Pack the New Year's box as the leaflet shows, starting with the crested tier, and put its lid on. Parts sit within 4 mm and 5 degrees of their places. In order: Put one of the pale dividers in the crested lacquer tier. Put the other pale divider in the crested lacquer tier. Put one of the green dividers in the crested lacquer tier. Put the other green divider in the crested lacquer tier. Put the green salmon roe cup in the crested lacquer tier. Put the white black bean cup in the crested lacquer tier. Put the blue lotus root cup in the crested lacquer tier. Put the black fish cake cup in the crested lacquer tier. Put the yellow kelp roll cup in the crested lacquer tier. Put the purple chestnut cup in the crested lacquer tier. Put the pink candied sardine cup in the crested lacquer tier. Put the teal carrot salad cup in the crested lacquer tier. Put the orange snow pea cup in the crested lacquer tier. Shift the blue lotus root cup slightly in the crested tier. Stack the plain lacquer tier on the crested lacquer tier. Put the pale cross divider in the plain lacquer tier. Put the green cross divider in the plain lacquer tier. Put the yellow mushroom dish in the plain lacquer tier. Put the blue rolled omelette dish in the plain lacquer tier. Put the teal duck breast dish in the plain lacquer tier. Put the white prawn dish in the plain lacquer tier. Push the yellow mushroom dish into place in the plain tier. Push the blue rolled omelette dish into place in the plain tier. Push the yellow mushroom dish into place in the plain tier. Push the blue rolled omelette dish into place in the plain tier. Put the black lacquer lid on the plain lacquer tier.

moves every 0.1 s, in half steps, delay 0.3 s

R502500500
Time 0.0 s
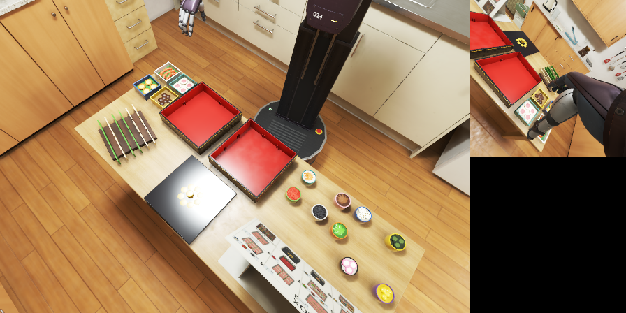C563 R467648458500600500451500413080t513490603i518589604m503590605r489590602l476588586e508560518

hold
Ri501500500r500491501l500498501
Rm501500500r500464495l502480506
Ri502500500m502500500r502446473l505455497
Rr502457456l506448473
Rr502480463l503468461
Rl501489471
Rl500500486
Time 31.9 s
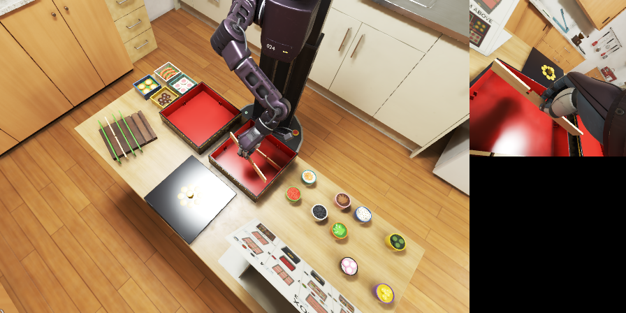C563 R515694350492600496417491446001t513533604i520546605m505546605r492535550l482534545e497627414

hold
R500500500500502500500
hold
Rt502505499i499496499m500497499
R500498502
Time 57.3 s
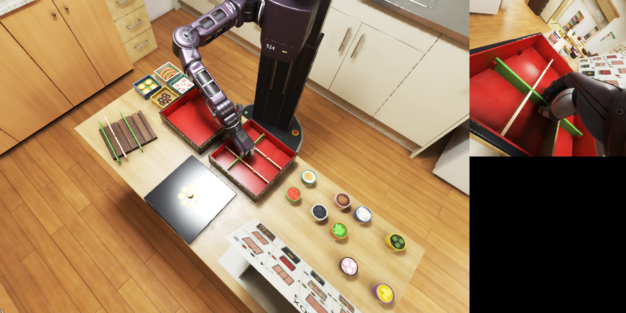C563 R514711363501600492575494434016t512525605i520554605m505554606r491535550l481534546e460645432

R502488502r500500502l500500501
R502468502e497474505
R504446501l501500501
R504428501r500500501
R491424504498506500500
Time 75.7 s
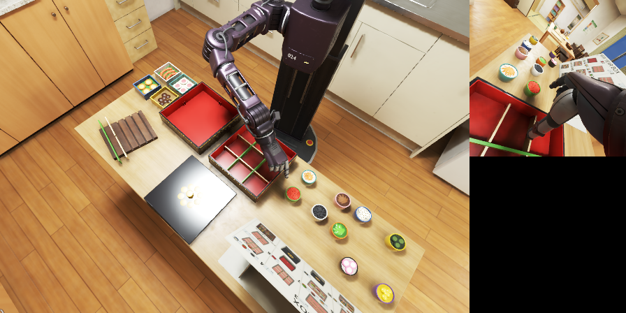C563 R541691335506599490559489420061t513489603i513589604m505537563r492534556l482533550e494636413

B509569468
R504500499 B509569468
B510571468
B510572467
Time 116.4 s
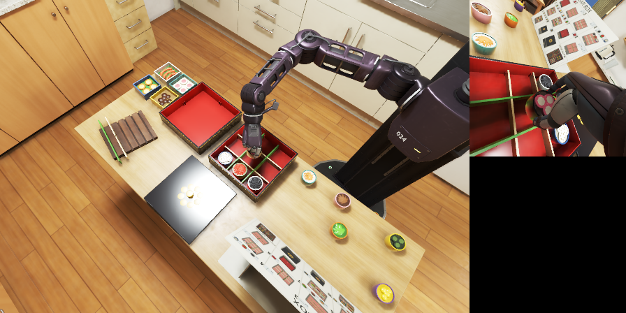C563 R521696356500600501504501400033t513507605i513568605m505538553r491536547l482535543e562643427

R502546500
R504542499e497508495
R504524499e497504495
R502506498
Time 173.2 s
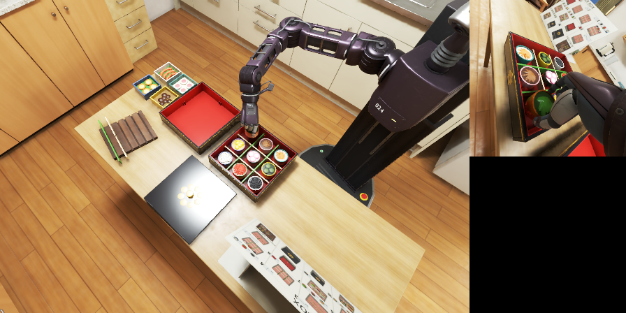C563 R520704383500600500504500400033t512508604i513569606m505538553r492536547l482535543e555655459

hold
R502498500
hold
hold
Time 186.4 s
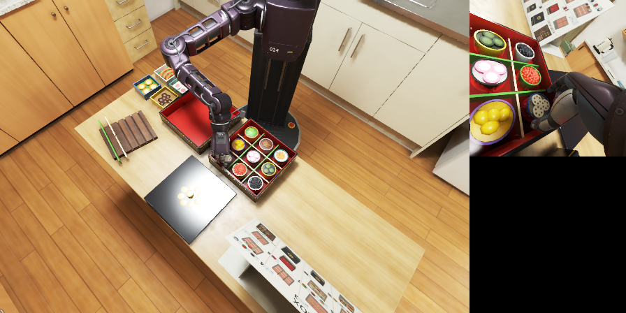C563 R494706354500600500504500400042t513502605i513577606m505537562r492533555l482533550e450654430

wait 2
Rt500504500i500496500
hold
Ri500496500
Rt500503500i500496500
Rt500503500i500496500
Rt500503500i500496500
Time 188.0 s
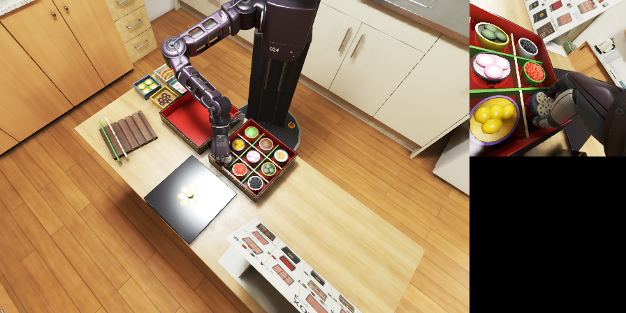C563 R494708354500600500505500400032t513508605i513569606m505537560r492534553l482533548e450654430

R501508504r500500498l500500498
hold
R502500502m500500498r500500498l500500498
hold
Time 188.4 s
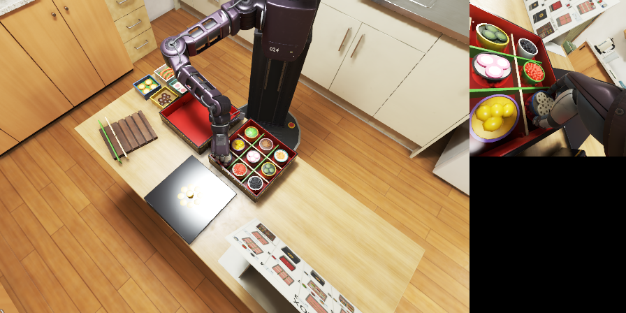C563 R494708355500600500505500400032t513508605i513569606m505537557r492534550l483533546e450654430

hold
Rt500513499m500500498r500501499l500501499
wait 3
Rm500501499r499501499l500501499
R500500502
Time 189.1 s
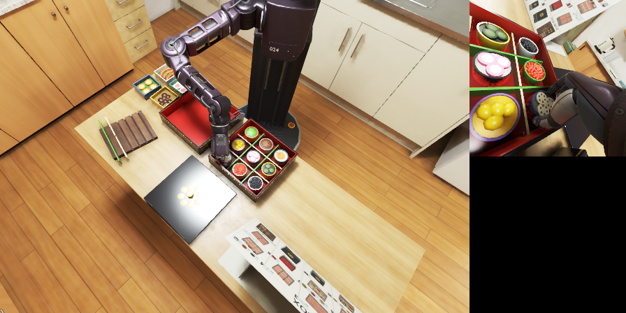C563 R494708355500600500505500400032t512508605i513569606m505538553r491535547l482535543e450654430

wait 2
Rt501509499i501491499r500501500
Rt500503500i500497500
Rt500499500i500501500r500499500
Rt500497500i500503500r500499500
R502500500t500495500i500505500
Rt500493500i500507500m500499504r500500503l500499503
Rt500496500i500505500m500498506r500499503l500499502
Rm500499507r500499506l501498504
R502496502m500500505l500499502
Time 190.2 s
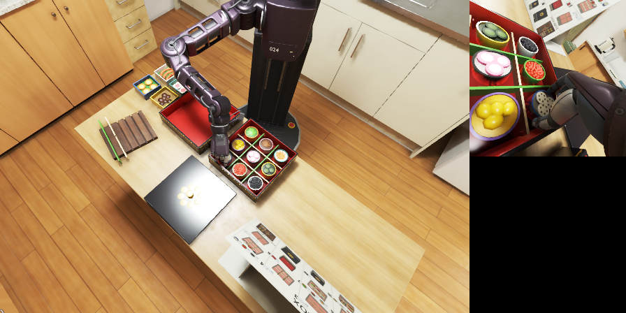C563 R494709355500600500505500400040t513503605i513575606m505538553r491535548l482535543e450655430

R502480502m500500504l501498503
R500464502r500500503l501499502
R501458504r500500502l501499502
R502460502
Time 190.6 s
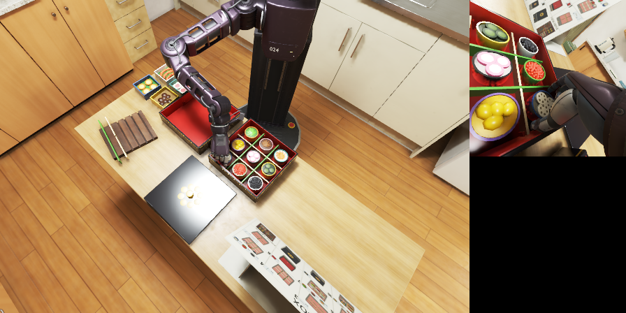C563 R494707355500600500505500400043t513501604i513577606m505536561r491533553l482533547e450654430

R502474502l500500501
hold
hold
Rl500501501
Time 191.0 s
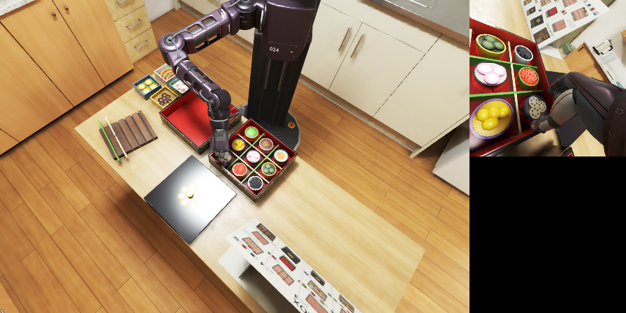C563 R494700355500600500505500400043t513501604i513577606m505536562r492533555l482532549e449651431

hold
Rm500500501
Rt500497500i501504500m500501510r500499504l500500501
Rt500493500i503508500m499510528r499502523l501497511
Rt500490499i504510499m498534539r498524543l499508532
Rt500491499i504507499m499550532r498548541l495535539
Rm500537516r499549523l493553524
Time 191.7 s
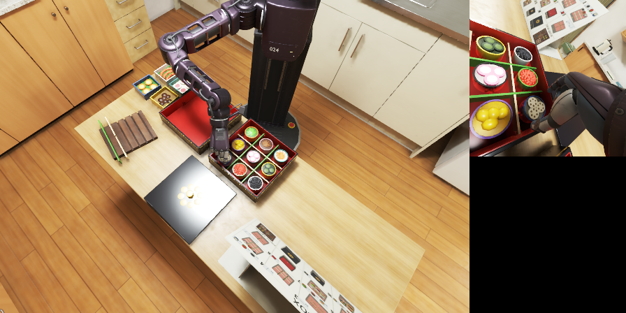C563 R494700355500600500505500400046t513500605i513580606m505536568r492533558l482533551e449651431

Rm500521502r500530506
Rm500510499r500514499l499522495
Rr500509499l501508497
Rl501504498
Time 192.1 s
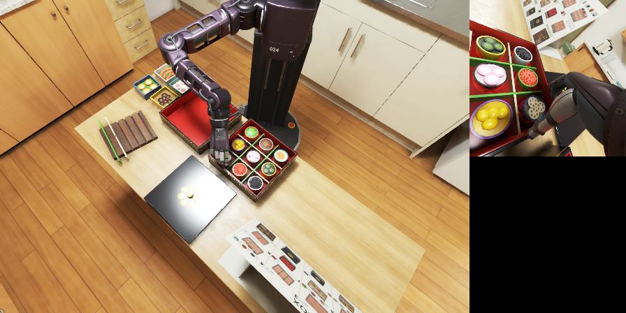C563 R494700355500600500505500400080t513490603i518588605m504582606r490578604l477572592e449651431

hold
Rl499502499
Rt500504501i500498501m500498500r500498500l499501500
R498486502t500517502i500488501m500488500r500488500l500493504
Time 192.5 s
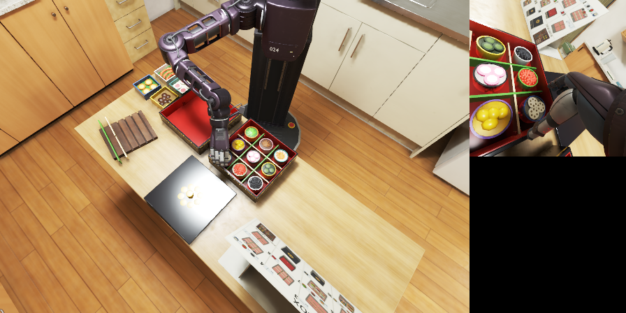C563 R494700355500600500505500400080t513489603i518588605m503590605r490590603l477586587e449651431

R495470505500502500500t500516501
R477458515504510501500t500513500i500490499m500488500r500490499l501490504
R455454528508518500500t500509499i500492499m500488500r500490499l500488502
R435462540512524500500t500513500i500490500m500488500r500489500l500488501
R420478547516528499500t500508500i500488500m500488500r500488500l500490500e471480547
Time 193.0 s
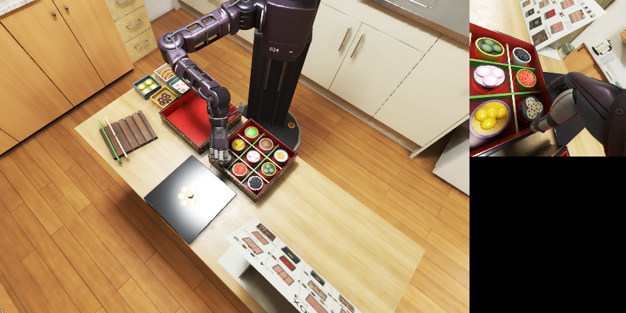C563 R493696356500600500503500400060t513504605i518576606m503579605r490579603l477579590e448649432

R414490550518532498500t500505500i500495500m500495500r500490500l500497499
R413496553518532496500t500503500i500495500m500495500r500495500l500497500
R415502552516532497500t500505499i500497499m500499499r500497500
R416506550516530497500t500499500i500499500m500499500
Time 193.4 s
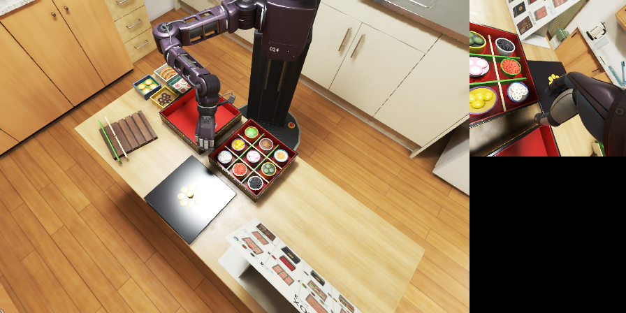C563 R478690364502600510485510402036t513515605i518564605m504565605r490566602l477565592e442645441

R421512545513528495500t500508498i500495499m500497499
R430520539513526495500t500499500i500500501m500499500
R451528529509518496500t500508499i500496500m500498500
R473532518506510499500t500497501i500502500
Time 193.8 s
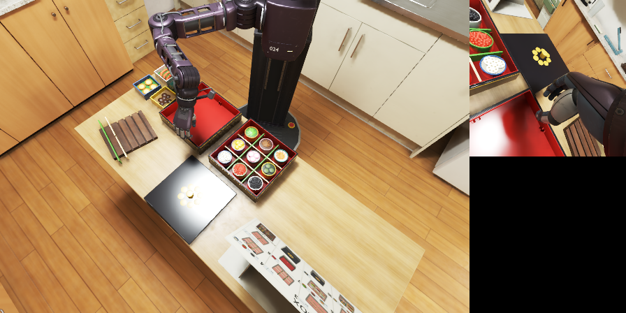C563 R460691375508598520464521409031t513518604i518561605m504562605r490562602l477563592e438645452

R489524508i500501500m500500501
R496510503500502500500
hold
hold
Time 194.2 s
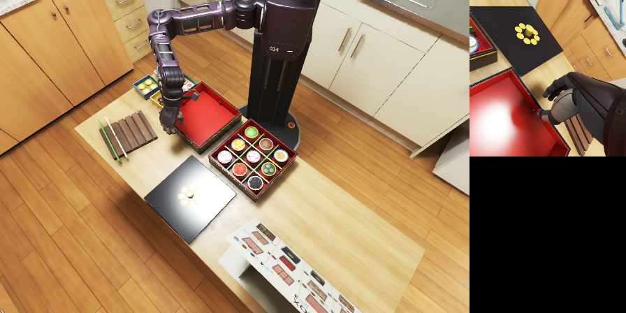C563 R450696380513596524455528415026t513521604i518559605m504560605r490561602l477563592e437646455

R504518499
R506538499
R504552499500500502500
R504556499
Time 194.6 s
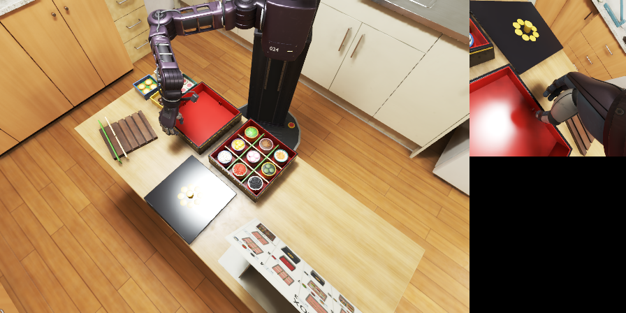C563 R450697381513596524454527415029t513518604i518560605m504561606r490561602l477563592e437647456

R504554501
R502544502
R502526502
hold
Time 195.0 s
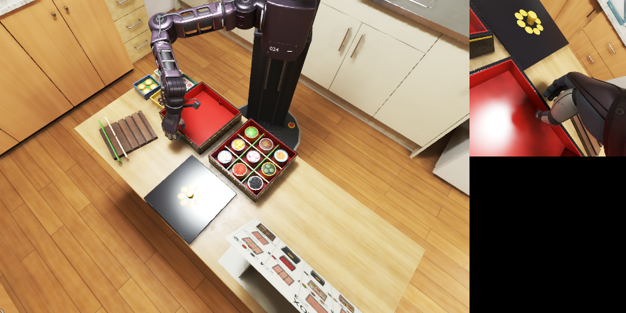C563 R450708380513596524454528416029t513518604i518560605m504561606r490561602l477563592e437651454

R502498500
hold
hold
hold
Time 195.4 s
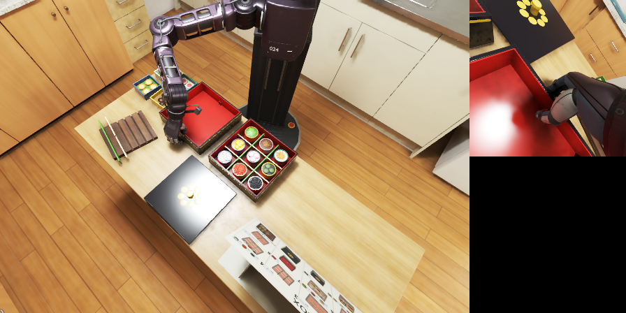C563 R450713380513596524454527416029t513518604i518560605m504561606r490561602l477563592e438652454

hold
R502498500
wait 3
Rt501512500i500492501m500490500r499491501l500488500
Rt504527494i500483495m500487497r499490500l499487500
Rt504527493i500483495m500487497r500489500l500487499
Rt503521493i499484494m500487496r501489498l501492499
Rt504529486i499485493m500491497
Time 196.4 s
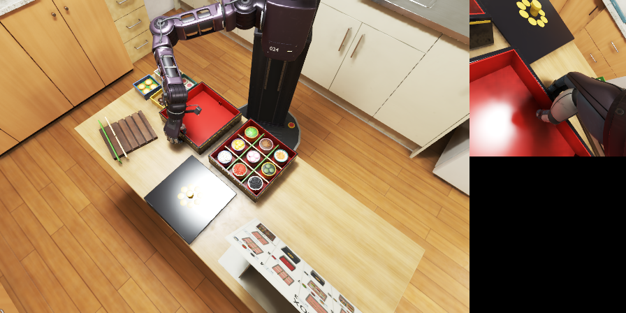C563 R450713380513596524454527416011t514529604i518553605m504553605r489555603l476554592e438652454

Rt504532482m501488495
Rt504533480m501486493
Rt503532480m501485491
hold
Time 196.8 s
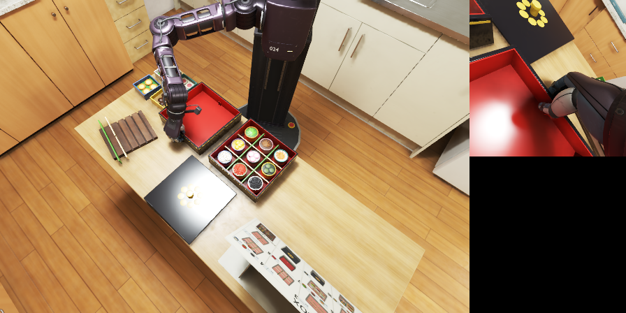C563 R450713380513596524454527415001t516534604i518550604m503547604r490545601l477546591e438652454

hold
hold
R502484500
R500466500
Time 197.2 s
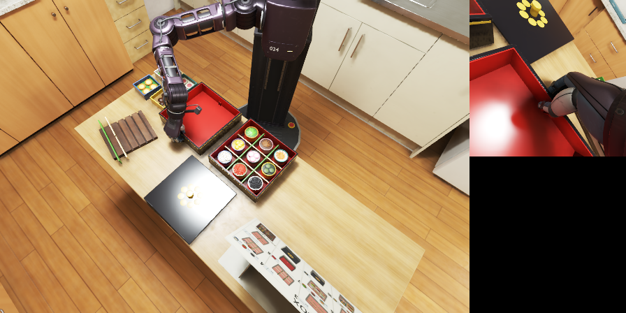C563 R451713380512596524454527415001t517535604i519550604m503547604r490544601l477546591e438652454

R502444500
R502434502
R502438502
R502454502
R502474502
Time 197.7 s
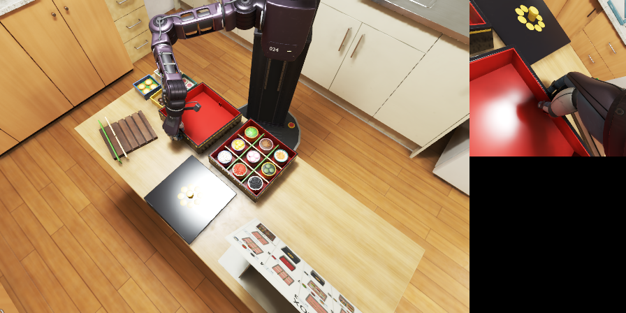C563 R450705380512597523454526415001t517535604i518551604m503547604r490544601l477546591e437649455

R502488502
hold
hold
hold
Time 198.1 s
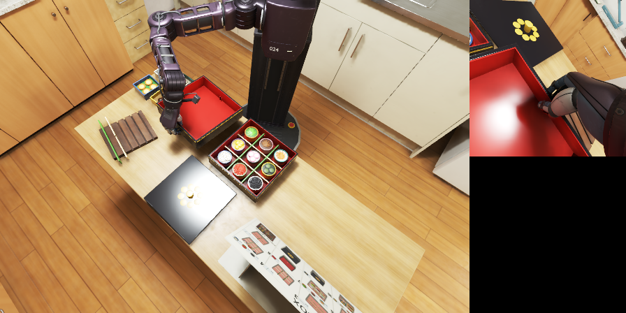C563 R450698380512597523454526415001t518535604i518551604m503547604r490544601l477546591e437648456

R502496502504500497500
R502498502
hold
hold
hold
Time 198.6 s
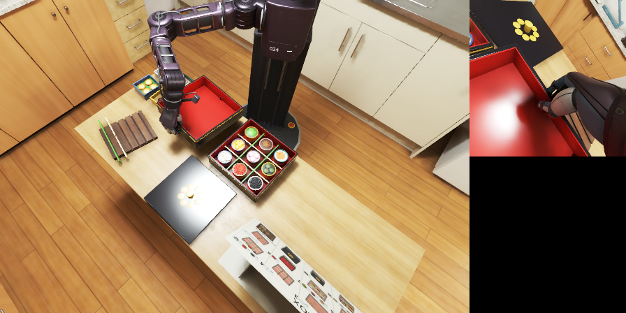C563 R450698380512596524454527415001t517535604i518551604m503547604r490544601l477546591e437648455

R504478501e498484500
R507458496e499472494
R521438485504500497500
R539434470e515454462
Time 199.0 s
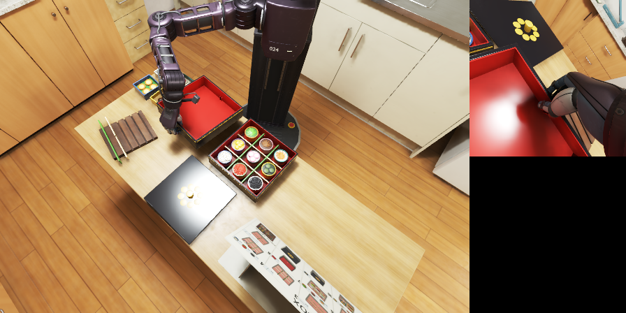C563 R450697380512596524454527415001t518535604i518551604m503547604r490544601l477546591e437647455

R557446449504498497500e524444440
R569462437505498497500e537442423
R580480431e547444419
R581492428503498495500e555448419
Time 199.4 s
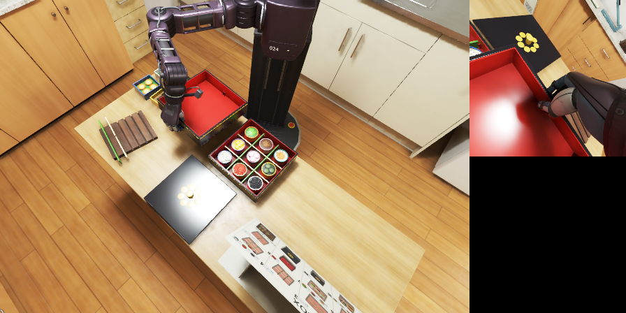C563 R457686374513596524455527415001t517535604i518551604m503547604r490544601l477546591e440638448

R581496428503498495500e561462420
R580496431504498497500e565480421
R580496432504498497500e568494425
R582498432504498497500
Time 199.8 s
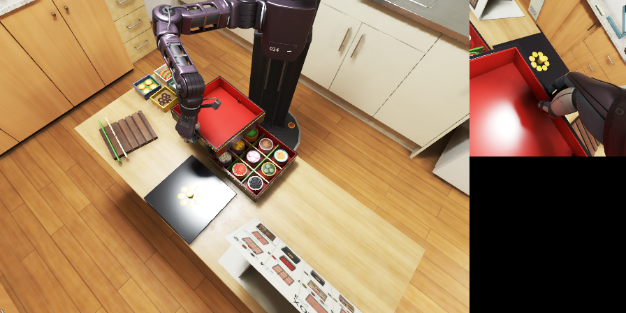C563 R474684359514596526456530415001t518535604i518551604m503547604r490544601l477546591e451628430

R580498432503498495500
R575504436503498495500
R568512441503498495500
R559520451504498497500
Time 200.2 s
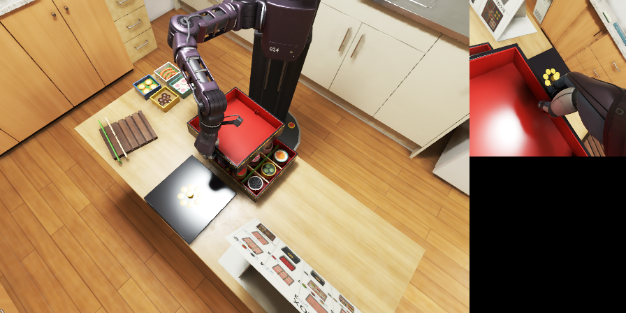C563 R490684345514595528458531415001t518535604i518551604m503547604r490544601l477546591e467628415

R542528467
R523530483
R509518496
R502504502502500498500
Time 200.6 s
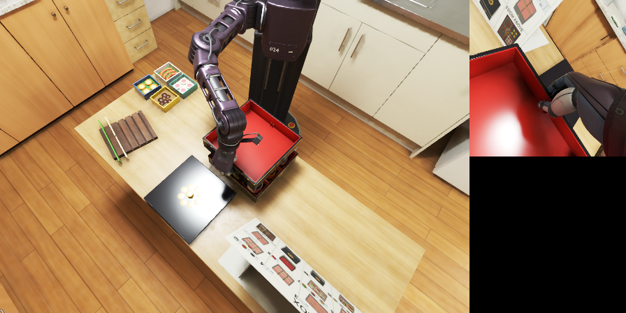C563 R502688334515594529459533415001t518535604i518551604m503547604r490544601l477546591e482633405

hold
hold
hold
hold
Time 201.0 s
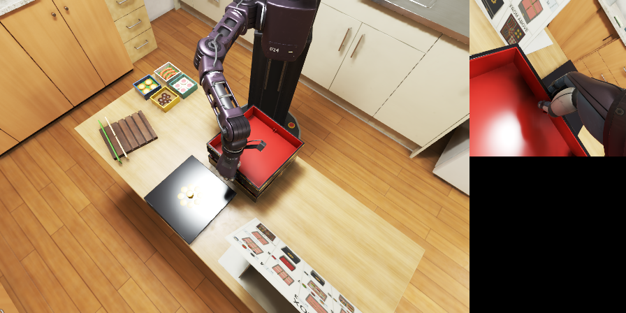C563 R503691333515595529459533415001t518535604i518551604m503547604r490544601l477546591e483635405

hold
R501494504
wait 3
R503504504504498497500
R503514505
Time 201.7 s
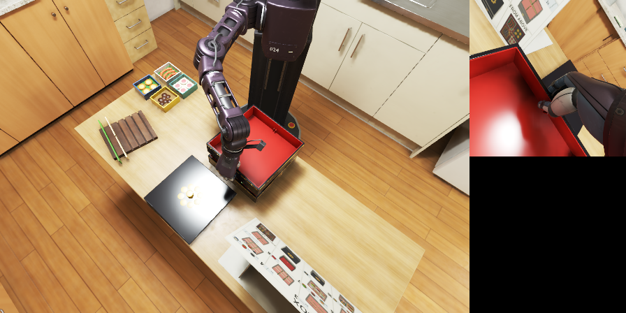C563 R503691333515595529459533415001t518535604i518551604m503547604r490544601l477546591e483635405

R503520504504498497500
R503516504502498498500
R505508503502498498500
hold
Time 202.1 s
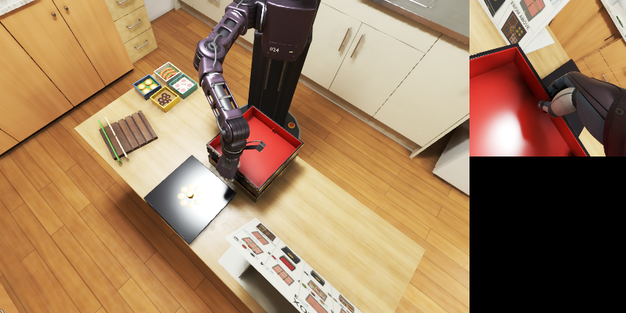C563 R503694333515594530461533414001t518535604i518551604m503547604r490544601l477546591e483637404

hold
hold
R502502502
R502506502504500499500e510500498
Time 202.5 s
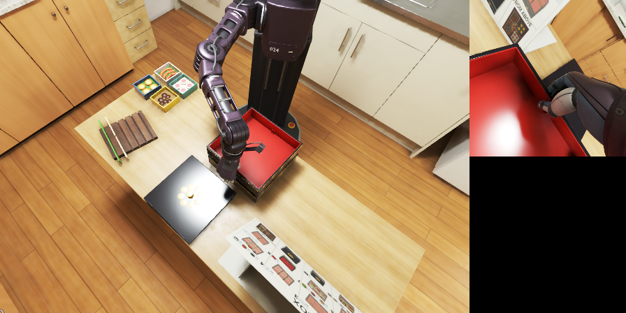C563 R503696333515594529462533414001t518535603i518551604m503547604r490544601l477546591e482638404

R502510502
R502510502
R503508504
hold
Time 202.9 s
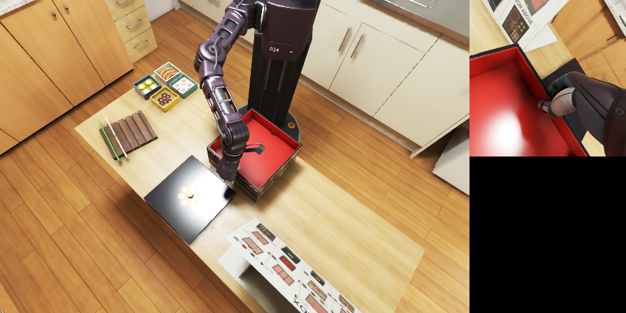C563 R503697333515594530461533414001t518535603i518551604m503547604r490544601l477546591e483638404

hold
hold
Rt498516492i500498498m500506500r500509501l499508501
Rt494487500i499508499m500508499r500510501l500512501
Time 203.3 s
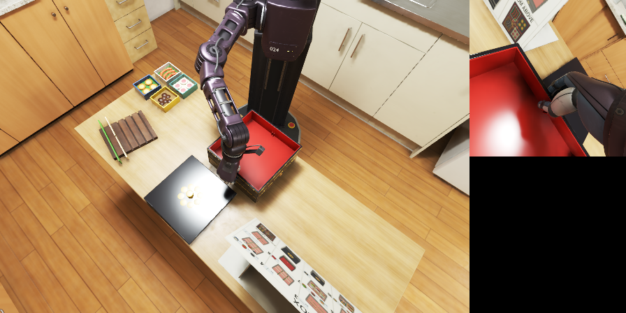C563 R503699333515594530461533414001t518535603i518551604m503547604r490544601l477546591e483639404

Rt495484499i499508499m501508499r500510501l500512501
Rt497483499i498508498m501508498r500511500l500511500
R501502504498498500500t499486499i500509499m500509500
Rt498491500i501504501m499506501
Rt497497502i501499503m499503503
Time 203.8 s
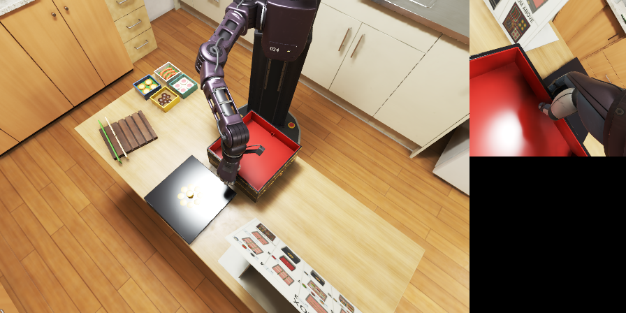C563 R503698333515594531462534414019t514525603i518558603m503555603r490555602l477558592e484639404

Rt497501502i500495502m500500502
Ri500497501
Rt499502501i500499501
hold
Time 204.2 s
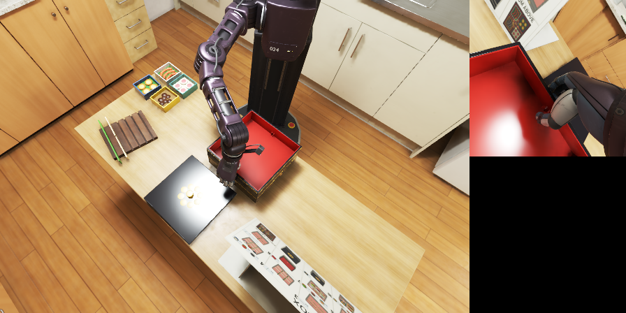C563 R503699333515594530462533414034t511515603i518563604m503562604r490562602l477563592e483639404

hold
hold
hold
R502498500
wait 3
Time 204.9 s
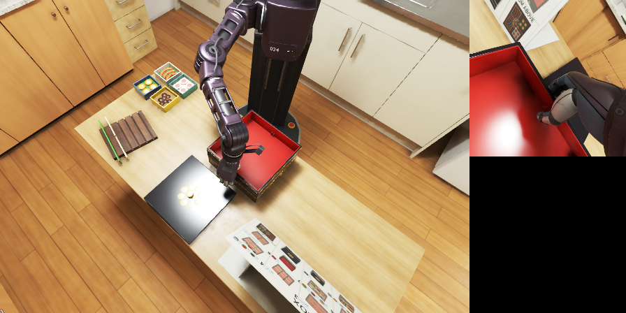C563 R503699333515594530462533414031t510518605i518561605m503561605r490562602l477563592e483639404

R502484502
R502468502
R500452502
R500444502
R500448502
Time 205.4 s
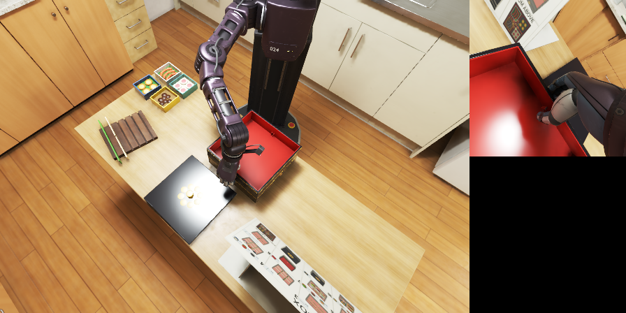C563 R503697333515594530462533414031t510518605i518561605m503561605r490562602l477563592e483637404

R503462504
R502480502
R502492502
hold
